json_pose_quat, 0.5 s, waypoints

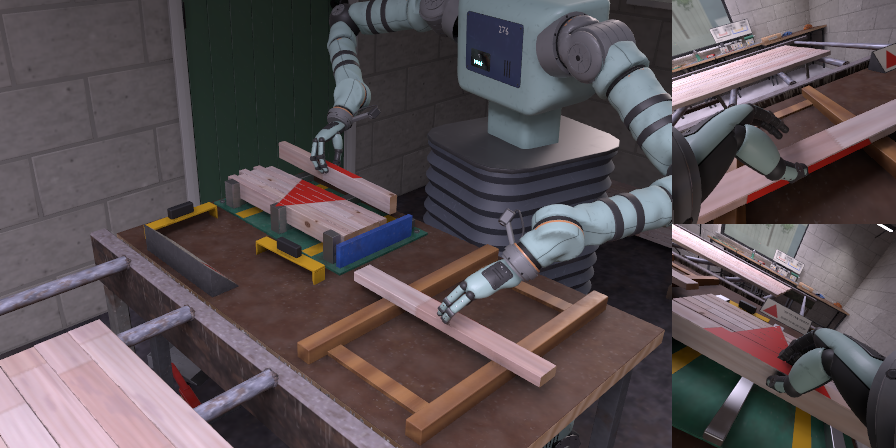R 397 -172 94, 13 40 -91, 96 17 21, 15, tips 14 24 104, 18 52 105, 3 52 105. L 455 416 72, 19 -48 -85, -96 -28 -5, 50, tips 13 -8 104, 18 -70 105, 3 -71 105. Base. Camera 1069 1177 705, -41 -80 -45, -89 45 1
{"right": {"position": [0.397, -0.172, 0.094], "rotation": [0.078, -0.610, -0.762, -0.201], "gripper": 0.015, "thumb": [0.014, 0.024, 0.104], "index": [0.018, 0.052, 0.105], "middle": [0.003, 0.052, 0.105]}, "left": {"position": [0.455, 0.416, 0.072], "rotation": [0.141, 0.767, -0.582, 0.230], "gripper": 0.050, "thumb": [0.013, -0.008, 0.104], "index": [0.018, -0.070, 0.105], "middle": [0.003, -0.071, 0.105]}, "base": [0.000, 0.000, 0.000]}

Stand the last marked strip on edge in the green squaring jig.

{"right": {"position": [0.395, -0.173, 0.090], "rotation": [0.078, -0.611, -0.763, -0.197], "gripper": 0.000, "thumb": [0.016, 0.044, 0.096], "index": [0.017, 0.039, 0.100], "middle": [0.004, 0.046, 0.103]}, "left": {"position": [0.455, 0.417, 0.069], "rotation": [0.138, 0.767, -0.583, 0.229], "index": [0.017, -0.071, 0.105], "middle": [0.003, -0.070, 0.105]}}
